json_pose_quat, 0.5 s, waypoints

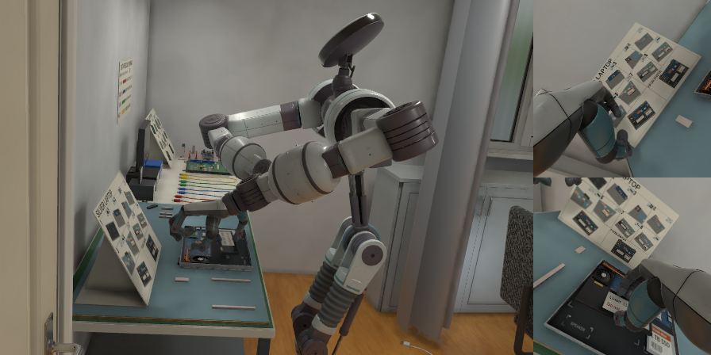R 420 161 86, 1 1 -100, 100 3 1, 36, tips 20 32 153, 33 87 154, 10 91 154. L 559 456 167, 37 17 -91, -90 33 -30, 16, tips 24 -32 133, 26 -84 135, 9 -54 93. Base. Camera 535 1868 751, -13 -96 -25, -99 10 11
{"right": {"position": [0.420, 0.161, 0.086], "rotation": [0.001, 0.696, 0.718, 0.006], "gripper": 0.036, "thumb": [0.020, 0.032, 0.153], "index": [0.033, 0.087, 0.154], "middle": [0.010, 0.091, 0.154]}, "left": {"position": [0.559, 0.456, 0.167], "rotation": [0.203, -0.577, 0.790, -0.039], "gripper": 0.016, "thumb": [0.024, -0.032, 0.133], "index": [0.026, -0.084, 0.135], "middle": [0.009, -0.054, 0.093]}, "base": [0.000, 0.000, 0.000]}

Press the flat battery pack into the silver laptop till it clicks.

{"right": {"position": [0.414, 0.167, 0.065], "rotation": [0.005, 0.704, 0.710, 0.004], "gripper": 0.022, "thumb": [0.023, 0.052, 0.147], "index": [0.032, 0.080, 0.152], "middle": [0.009, 0.082, 0.151]}, "left": {"rotation": [0.203, -0.576, 0.790, -0.040], "gripper": 0.017}}
